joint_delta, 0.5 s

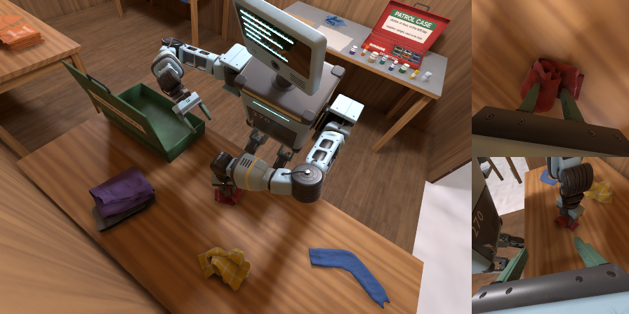R joints 104 84 -67 133 132 -62 -46, 346 -212 248, 0 77 -64, 100 -2 -3, 90. L joints 121 6 -109 93 -83 81 114, 431 9 42, -9 17 -98, 49 -85 -19, 41. Torso joints 403. Base. Camera 846 219 941, -53 -26 -81, -57 81 11

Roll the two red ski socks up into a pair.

R500500500500500500501500 L498520508528469457514500
